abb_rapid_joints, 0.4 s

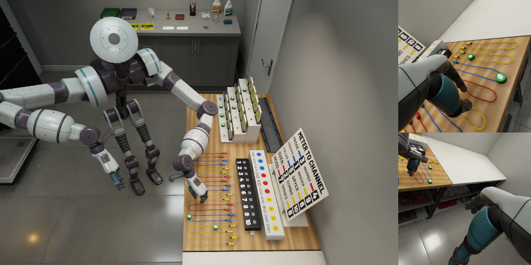R joints -4 115 22 135 64 -52 72, 579 -308 1097, 0 0 -100, 100 0 0, 119, tips 21 -14 152, 30 130 154, 6 130 155. L joints 86 24 -74 87 28 -84 77, 847 26 897, 4 1 -100, -96 -29 -4, 10, tips 21 -37 153, 23 -81 155, 9 -54 92. Torso joints 484. Base. Camera 1394 -394 2194, -54 41 -73, 59 81 1
T_ROB_R: MoveAbsJ [-4.2,115.1,21.6,134.7,63.7,-51.9,72.2], vmax, fine, tool0;
T_ROB_R: g_MoveTo 119.0;
T_ROB_R: Set_thumb [21.3,-13.6,151.9];
T_ROB_R: Set_index [30.0,129.6,153.6];
T_ROB_R: Set_middle [5.7,130.3,154.5];
T_ROB_L: MoveAbsJ [86.2,23.9,-73.5,87.3,28.1,-84.0,77.0], vmax, fine, tool0;
T_ROB_L: g_MoveTo 10.3;
T_ROB_L: Set_thumb [21.4,-36.6,153.1];
T_ROB_L: Set_index [23.0,-80.5,155.1];
T_ROB_L: Set_middle [8.8,-54.1,92.4];
Set_torso [484.5];
Set_base [0.0,0.0,0.0];

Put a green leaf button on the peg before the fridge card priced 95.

T_ROB_R: MoveAbsJ [-4.0,114.9,21.5,134.6,63.8,-51.8,72.1], vmax, fine, tool0;
T_ROB_L: MoveAbsJ [88.0,12.2,-73.6,74.6,24.5,-93.8,89.0], vmax, fine, tool0;
T_ROB_L: g_MoveTo 20.6;
T_ROB_L: Set_thumb [21.4,-29.7,153.1];
T_ROB_L: Set_index [22.6,-86.6,154.5];
T_ROB_L: Set_middle [8.8,-54.0,92.5];
